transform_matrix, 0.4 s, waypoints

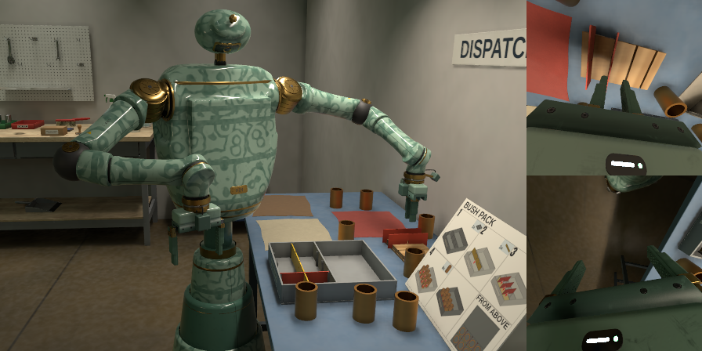R 352 -238 156, 0 0 -100, 0 100 0, 110. L 367 537 123, 0 -1 -100, 90 -43 0, 24. Base. Camera 1352 -695 634, -81 53 -24, 54 84 1
right matrix: -1.000 0.000 0.003 0.352 0.000 1.000 0.000 -0.238 -0.003 0.000 -1.000 0.156; gripper: 0.110
left matrix: 0.435 0.901 -0.001 0.367 0.900 -0.435 -0.006 0.537 -0.006 0.001 -1.000 0.123; gripper: 0.024
base: 0.000 0.000 0.000

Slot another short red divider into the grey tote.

right matrix: -1.000 0.000 0.003 0.352 0.000 1.000 -0.001 -0.239 -0.003 -0.001 -1.000 0.156
left matrix: 0.434 0.901 -0.001 0.374 0.901 -0.434 -0.002 0.573 -0.002 0.000 -1.000 0.079
